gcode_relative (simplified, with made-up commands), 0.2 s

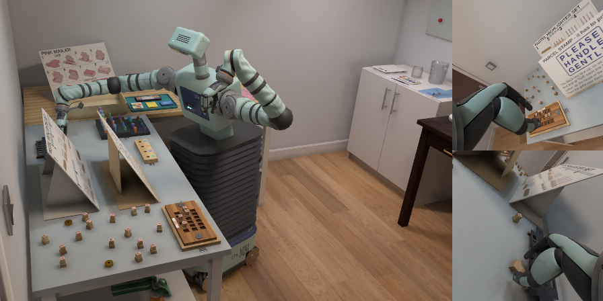R 621 -366 37, 0 0 -100, 68 73 0, 18, tips 13 18 104, 13 61 105, 6 37 62. L 400 400 362, 1 0 -100, -100 0 -1, 10, tips 13 -23 105, 13 -56 106, 6 -36 62. Base. Camera 1427 1553 970, -63 -64 -44, -73 68 5

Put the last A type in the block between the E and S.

T1 G91 G1 X0.1 Y1.5 Z-9.7 A0.0 B0.0 C0.0 S18.0
T2 G91 G1 X0.0 Y0.0 Z0.0 A0.0 B0.0 C0.0 S10.6
